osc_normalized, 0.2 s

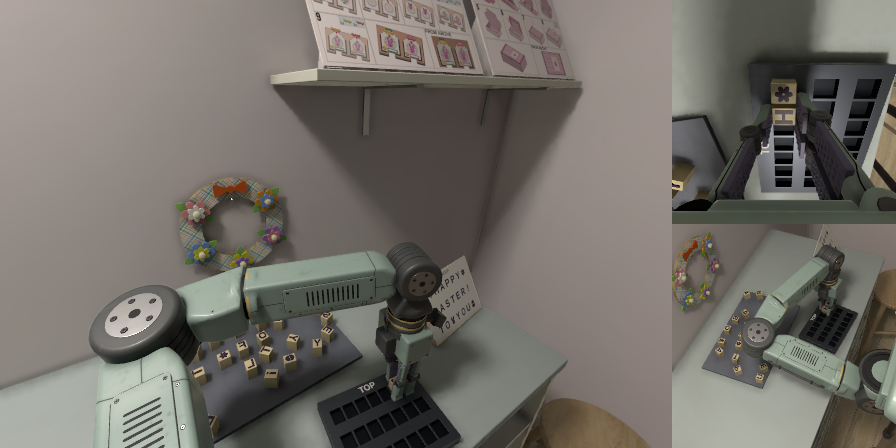R 485 -337 42, 0 0 -100, -99 13 0, 23. Base. Camera 235 -48 532, 78 -48 -41, -52 -85 0

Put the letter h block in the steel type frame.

[-0.002, 0.000, 0.000, 0.000, 0.000, 0.000, 0.36, 0.000, 0.000, 0.000]
